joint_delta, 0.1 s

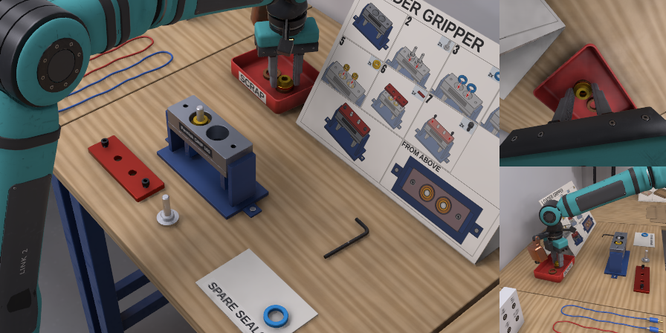R joints -12 16 94 0 70 -48, 786 150 27, 0 0 -100, -86 50 0, 33. Camera -18 -731 956, 45 56 -70, 77 -63 0

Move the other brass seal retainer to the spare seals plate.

R500497491500513500490
